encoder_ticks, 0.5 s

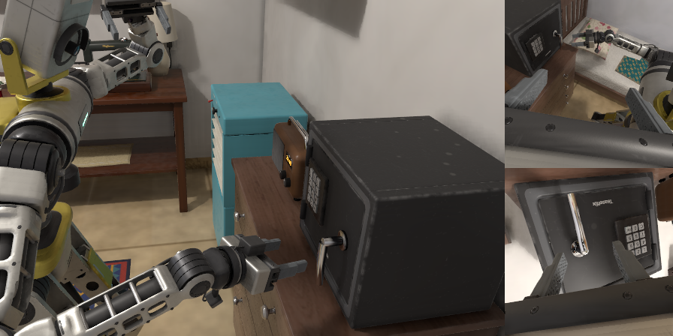R joints -13 57 11 119 -107 28 -13, 490 -315 145, 87 41 -27, -42 91 1, 65. L joints 98 51 -20 124 -56 88 23, 243 115 477, 29 -80 -52, -95 -31 -4, 110. Torso joints 408. Camera 288 -920 661, 19 86 -47, 98 -20 3
1902,2696,2176,3400,829,2369,1899,65,3159,2626,1820,3461,1413,3049,2305,110,408

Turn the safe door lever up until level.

2226,2670,1922,3307,635,2641,2104,44,3159,2626,1820,3460,1413,3049,2305,110,408
